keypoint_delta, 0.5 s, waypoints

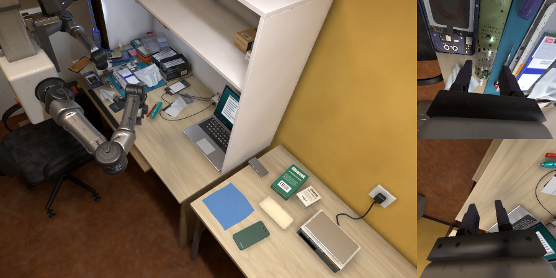R -224 1077 949, 0 100 0, 11 0 99, 34. L -500 1265 1430, 7 99 11, 78 -12 61, 53. Base. Camera 1316, 8 78 62, 99 -10 0

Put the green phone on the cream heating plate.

R500500500 L431326504499500500499500500 B500500500
